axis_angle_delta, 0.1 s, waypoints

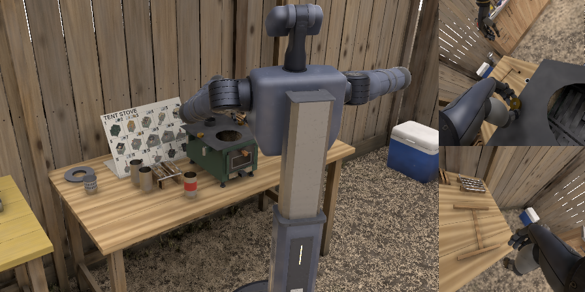R 566 -321 978, 1 0 -100, 87 -50 1, 28, tips 15 25 124, 21 68 125, 4 69 125, -13 69 122, -28 71 109. L 601 57 939, 1 0 -100, -3 100 0, 18, tips 16 -31 124, 23 -67 126, 5 -60 124, -10 -43 56, -22 -42 51. Base. Camera -1336 479 1836, 88 -15 -46, -16 -99 1

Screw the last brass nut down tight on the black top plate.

right position: -0.2 0.0 0.0; rotation: 0.60 0.27 -0.75 0.4; gripper: 2.8; thumb: 0.0 0.0 0.0; index: 0.0 0.0 0.0; middle: 0.0 0.0 0.1; ring: 0.0 0.1 -0.1; little: 0.0 0.0 0.0
left position: -0.5 -0.1 0.0; rotation: -0.03 0.00 -1.00 2.6; gripper: 0.0; thumb: -0.3 -3.3 -1.3; index: -0.3 2.8 -0.9; middle: 0.0 1.4 -0.6; ring: 0.0 0.0 0.0; little: 0.1 0.1 0.0
base: 0.0 0.0 -0.1
